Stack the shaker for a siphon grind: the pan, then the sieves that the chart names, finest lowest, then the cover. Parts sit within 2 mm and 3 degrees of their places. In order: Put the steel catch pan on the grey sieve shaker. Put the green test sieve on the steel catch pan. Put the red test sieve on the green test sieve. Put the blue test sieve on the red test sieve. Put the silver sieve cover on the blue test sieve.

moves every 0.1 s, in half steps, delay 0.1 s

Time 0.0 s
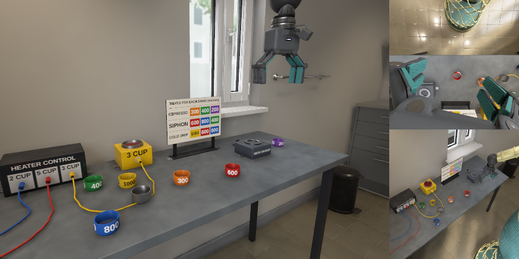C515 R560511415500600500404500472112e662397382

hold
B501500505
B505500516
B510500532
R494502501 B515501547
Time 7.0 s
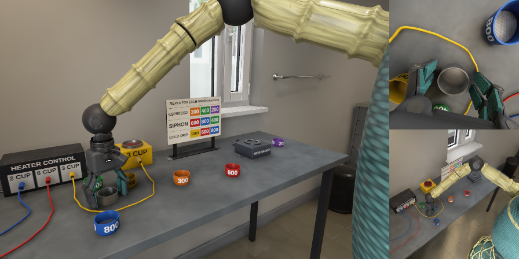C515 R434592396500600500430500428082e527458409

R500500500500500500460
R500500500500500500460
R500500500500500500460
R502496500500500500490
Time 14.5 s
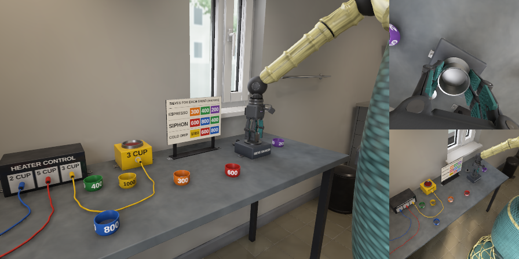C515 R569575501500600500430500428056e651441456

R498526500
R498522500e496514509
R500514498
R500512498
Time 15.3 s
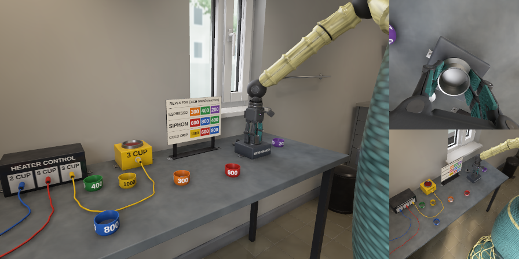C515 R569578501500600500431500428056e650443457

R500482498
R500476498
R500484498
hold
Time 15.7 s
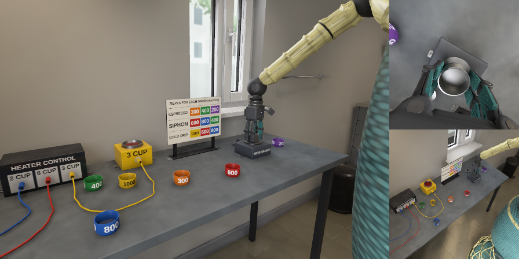C515 R569576501500600500430500428056e651441456

hold
hold
R500510498
R500522498
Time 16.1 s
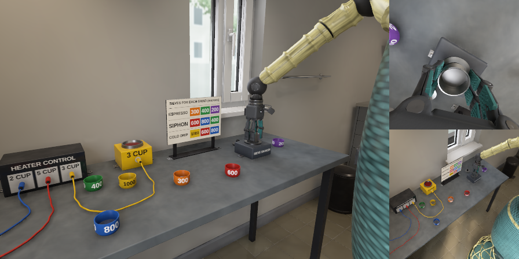C515 R569575501500600500430500428056e651441456

R500526500
R500520500
R500514500
hold
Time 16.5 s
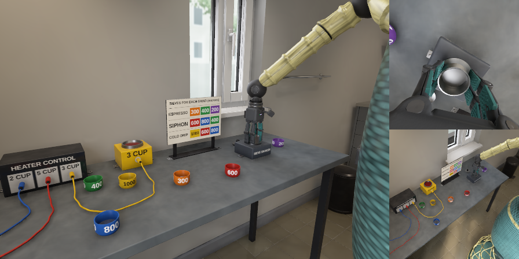C515 R569578501500600500430500428056e649442457

hold
R500504500e507506503
R500494500
R500484500
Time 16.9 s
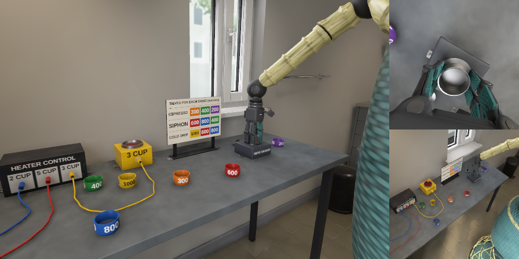C515 R569578501500600500430500428056e650443457

R500478498
R499484496
hold
R500498500
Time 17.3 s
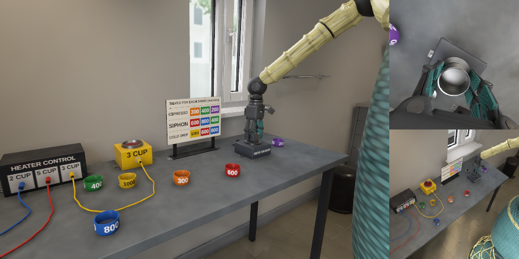C515 R569575501500600500430500428056e651441456

hold
R500500498
R498510498
R498522500
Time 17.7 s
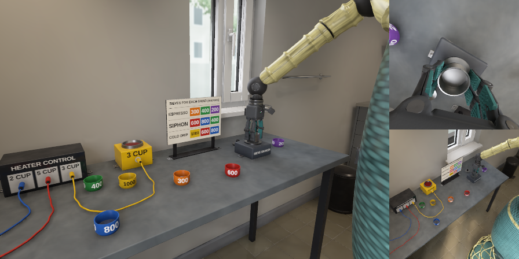C515 R569576501500600500430500428056e651441456

R500524500
R500518498
R500514498
hold
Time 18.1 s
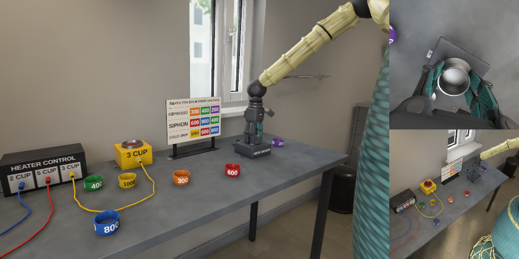C515 R569578501500600500431500428056e649442457

hold
R500504498
R500494498
R500484498e513498495
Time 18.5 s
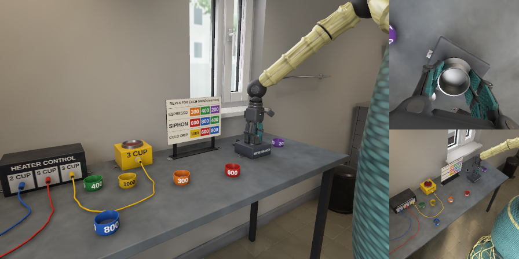C515 R569578501500600500431500428056e649442457

R500478498e513496495
R500484498
hold
hold
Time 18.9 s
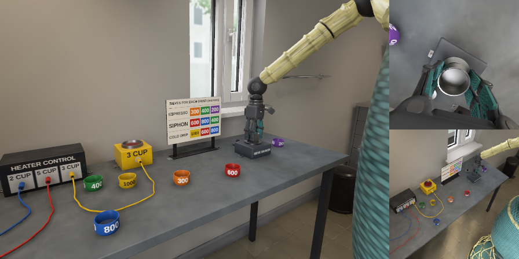C515 R569575501500600500430500428056e651442456

R500498500
hold
hold
R500506498
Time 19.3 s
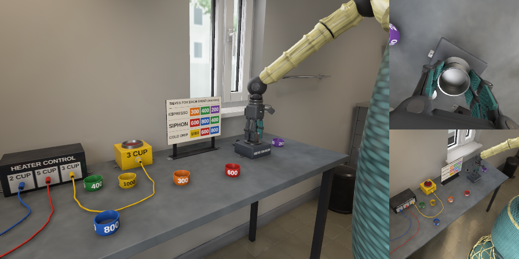C515 R569575501500600500430500428056e651442456

R500514500
R500516500
R500512498
R500506498
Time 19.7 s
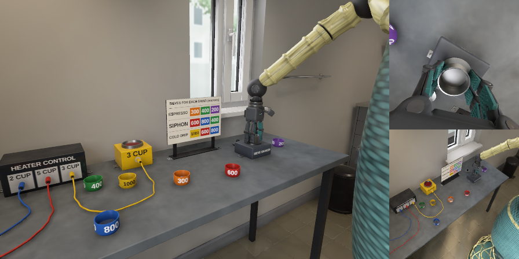C515 R569578501500600500430500428056e650442457

hold
hold
R500502500500500500526
hold
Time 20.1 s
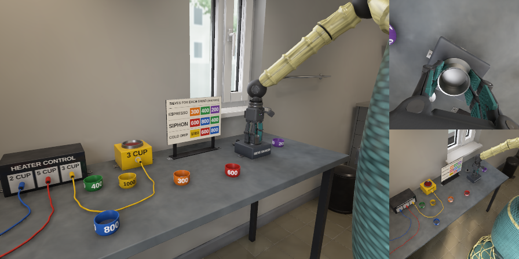C515 R569578501500600500430500428056e650443457

hold
hold
hold
hold
R497486496
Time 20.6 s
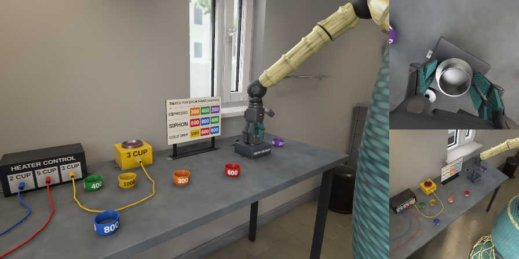C515 R569579501500600500430500428082e650443457

R493462495
R479438488e507474482
R458422474e496464478
R435426462e474460481
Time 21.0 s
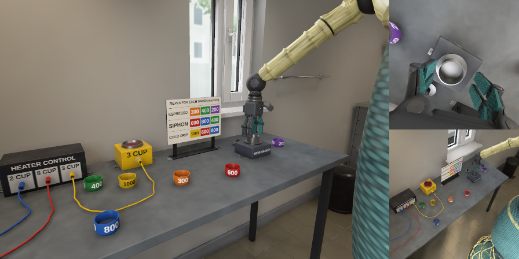C515 R566570500500600500430500428082e651439455

R417438456e450462484
R410458451e436470487
R406470448e429476490
R404480448e425480491
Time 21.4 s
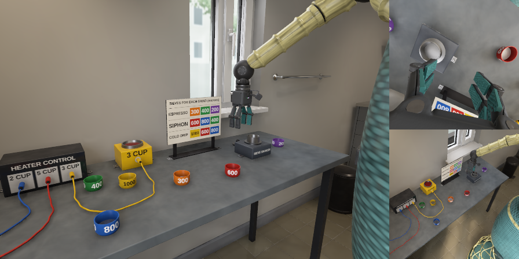C515 R548558490500600500430500428082e641431451

R403486446e421484492
R403492446e420490490
R403496446e418494488
R401500447e416498489
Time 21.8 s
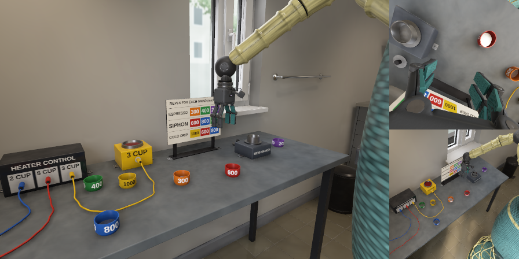C515 R528555479501600500430501428082e624428449

R401502447e416500487
R403506446e415502485
R403508446e415506483
R403508446e414510481
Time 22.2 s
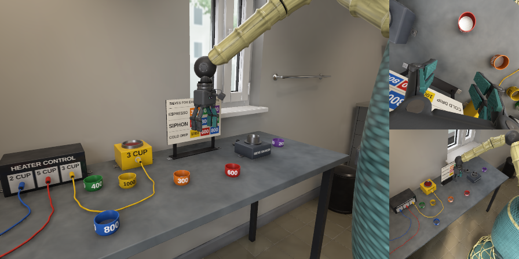C515 R506556467501600500430500428082e604428446

R403512446e414514481
R403514446e416518478
R404516448e416522476
R404518448e417524474
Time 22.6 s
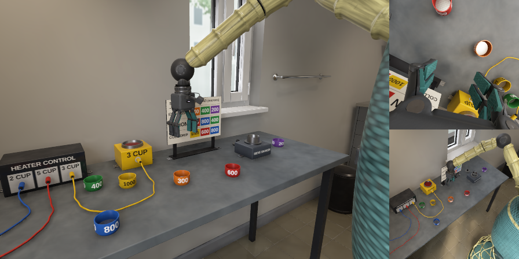C515 R485559456501600500431501428082e585431442

R403516446e419526472
R406520448e419530472
R406520448e420534469
R406524448e420538467
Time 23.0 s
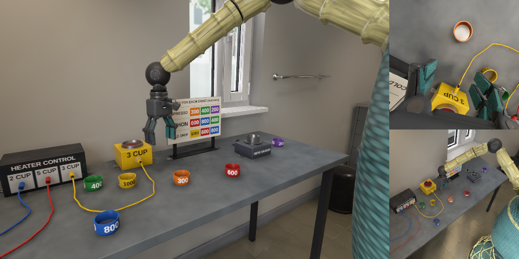C515 R465563445501600500430500428082e566437436

R406526448e421542463
R406526450e423546463
R406526450e425552462
R406528450e426554458
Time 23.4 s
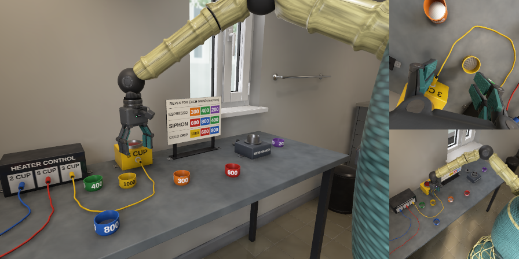C515 R444569434501600500430500428082e549446428

R406532450e428560456
R408536449e429564451
R411538453e433570452
R426538460
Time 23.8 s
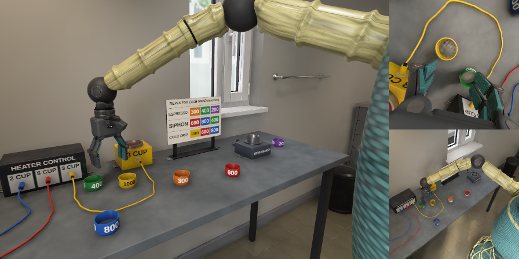C515 R424576423501600500431500428082e533460419

R447536472
R470526484
hold
R498500500
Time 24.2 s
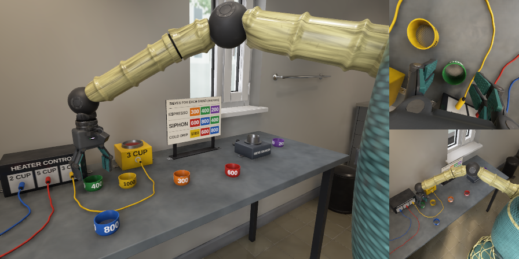C515 R414583417501600500431500428082e523472411

R500498502
hold
hold
hold
R502500502
